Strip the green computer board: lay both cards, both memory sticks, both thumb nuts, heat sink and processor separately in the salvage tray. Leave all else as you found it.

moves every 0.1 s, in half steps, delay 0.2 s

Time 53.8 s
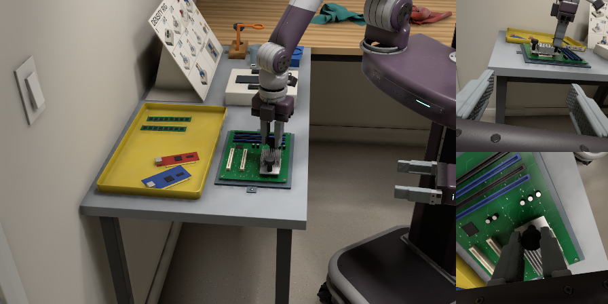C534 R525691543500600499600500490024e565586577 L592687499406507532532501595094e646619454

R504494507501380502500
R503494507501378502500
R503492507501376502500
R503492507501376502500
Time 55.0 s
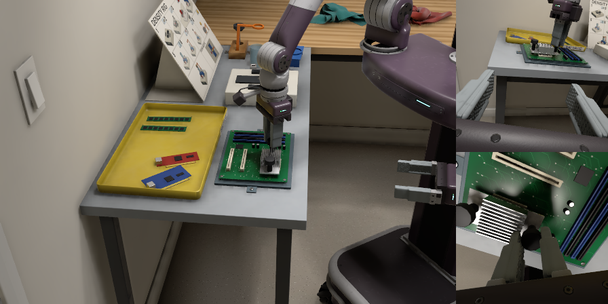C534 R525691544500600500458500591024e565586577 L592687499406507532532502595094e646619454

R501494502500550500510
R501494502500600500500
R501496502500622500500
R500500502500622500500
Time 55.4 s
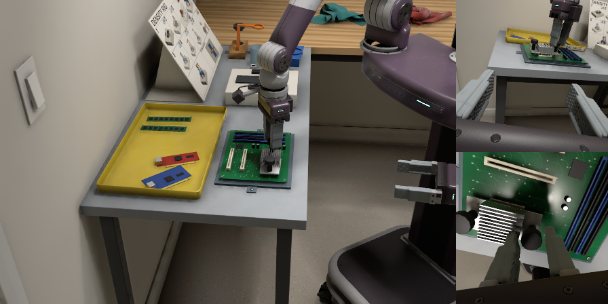C534 R526690544500600500502500600034e565586577 L592687499406507532532502595094e646619454

R500500502500622500500
R500500502500622500500
R501498502500622500500
R501498502498622500500
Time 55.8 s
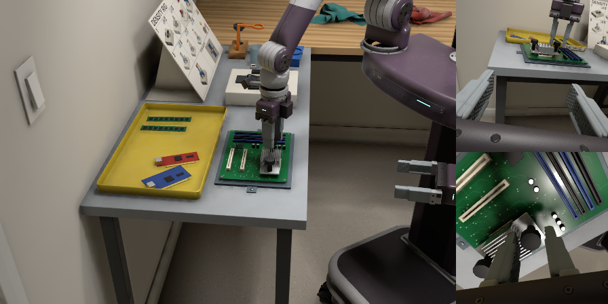C534 R525691544500600500572500570034e565586577 L592687499406507532532502595094e645619454

R501498502498620500500
R499500504500622500500
R500500502500622500500
R501498502498622500500
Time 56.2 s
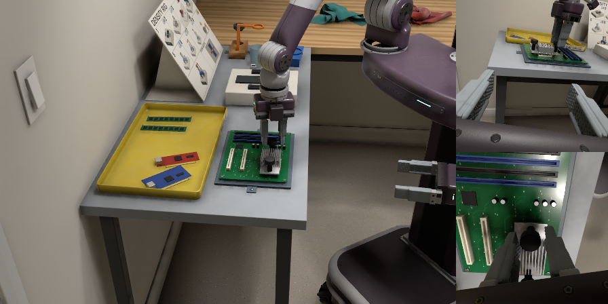C534 R525691544500600500597500478034e565585577 L592687499406507532532502595094e646619454

R501498502498622500500
R501498502500622500500
R501500502500622500500
R501500502498622500500
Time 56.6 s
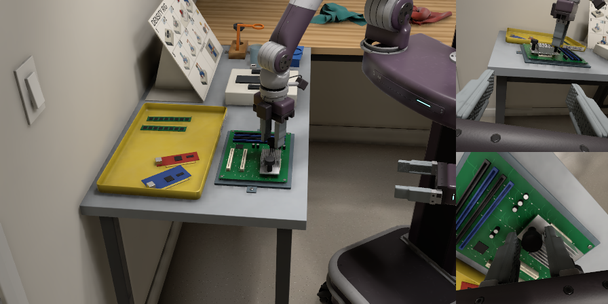C534 R525691544500600500553500415034e565585576 L592687499406507532532502595094e646619454

R500498502498622500500
R500498502498622500500
R501498502498622500500
R501498502500620500500
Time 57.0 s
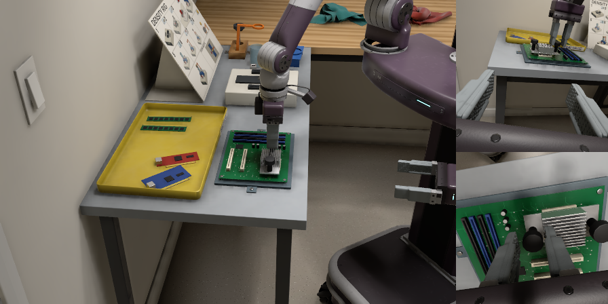C534 R525691544500600500458500409034e564585576 L592687499406507532532502595094e646619454

R501498502500622500500
R500500502500622500500
R500498502498622500500
R501498502498622500500
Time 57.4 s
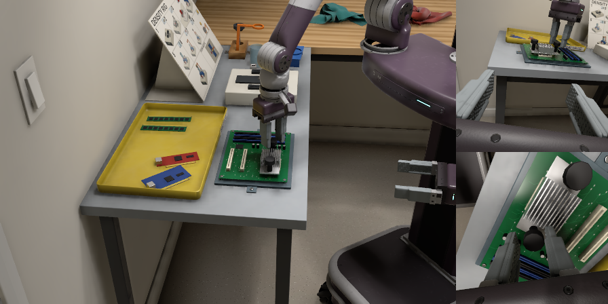C534 R525691544500600500407500465034e564585576 L592687499406507532532502595094e646619454

R501498502500622500500
R501500502500614500466
R500500502500572502500
hold
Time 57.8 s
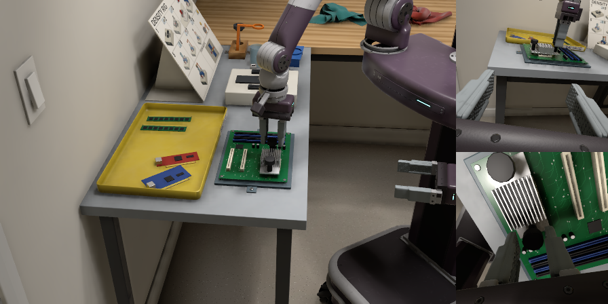C534 R525691544500600500413500549027e564585576 L592687499406507532532502595094e646619454

R503498503500504500500
R503498503500492500500
R503498503500450500500
R503498503500404500500
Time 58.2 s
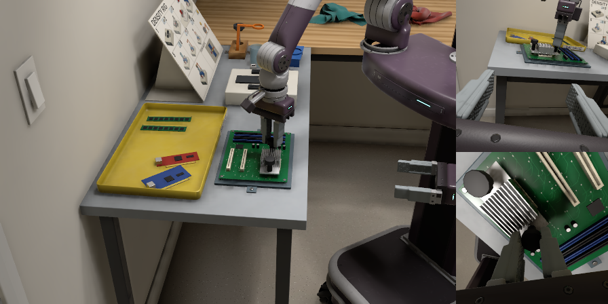C534 R525691544500600500416500554024e564585576 L592687499406507532532502595094e646619454

R503498503502382500500
R503498503502378500500
R503498503500378500500
R503498503500376500500
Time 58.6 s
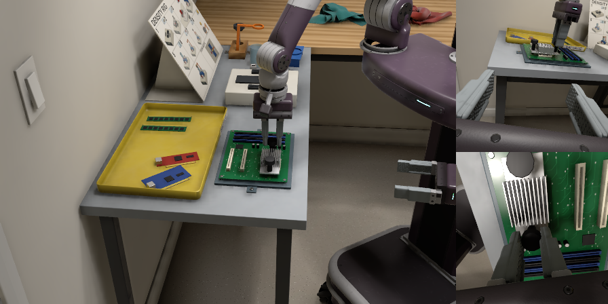C534 R525691544500600500403500475024e564585576 L592687499406507532532502595094e646619454

R503496503500376500500
R505496503500376500500
R505496503500376500500
R505496503500374500500
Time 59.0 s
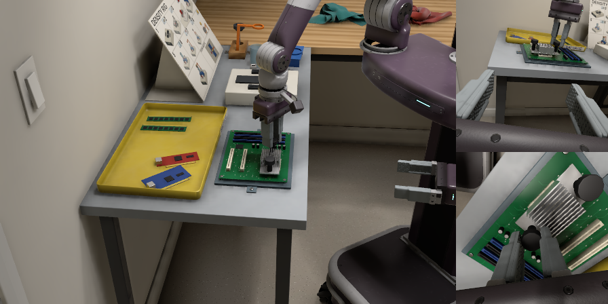C534 R525691544500600500458500409024e564585576 L592687499406507532532501595094e646619454

R505496503500376500500
R505496503500376500500
R505496503500376500500
R505496505502376500500
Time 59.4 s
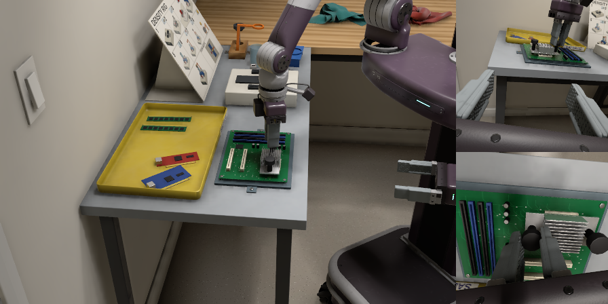C534 R525691544500600500534500406024e564584576 L592687499406507532532502595094e646619454

R505496505502378500500
R505494505502378500500
R505494505502376500500
R505494505502374500500
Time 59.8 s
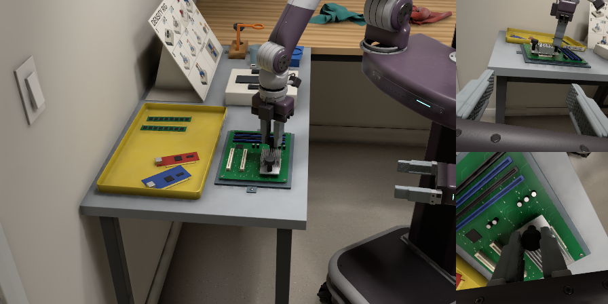C534 R525691543500600499594500467024e564584576 L592687499406507532532501595094e646619454

R504494507502376500500
R503494507501376502500
R503494507501374502500
R503494505501376502500
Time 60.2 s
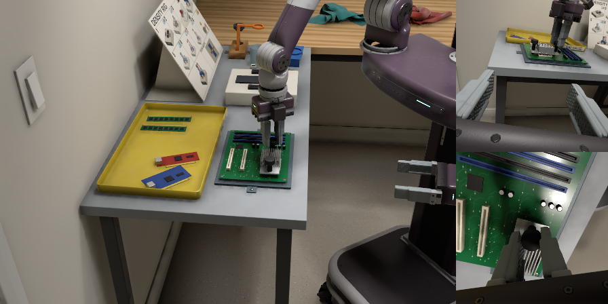C534 R525691543501600499579500562024e564584576 L592687499406507532532501595094e646619454

R503494505501376502500
R503492505500376502500
R503492505500376500500
R501492504500384500500
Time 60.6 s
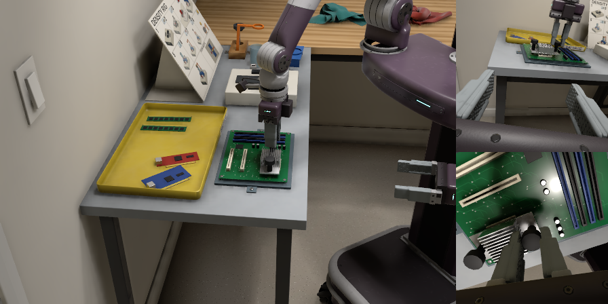C534 R525691544500600500513500599024e564584576 L592687499406507532532501595094e646619454

R501492504500426500500
R501492504500470500500
hold
hold
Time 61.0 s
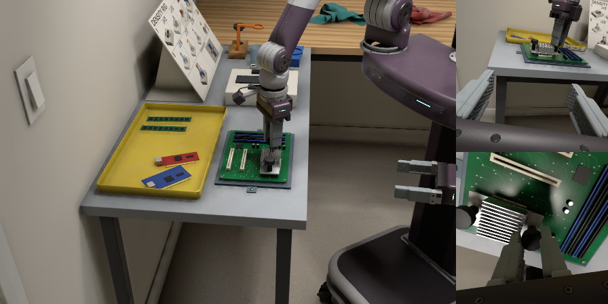C534 R525691544500600500459500591024e564584576 L592687499406507532532502595094e646619454

R501494502500548500510
R501496502500598500500
R501496504500620500500
R501498502500620500500
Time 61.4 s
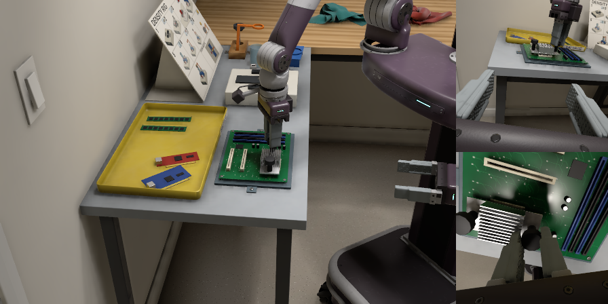C534 R525691544500600500491500600034e564584576 L592687499406507532532502595094e646619454

R500500502500622500500
R500500502500622500500
R501498502500620500500
R501498502498622500500
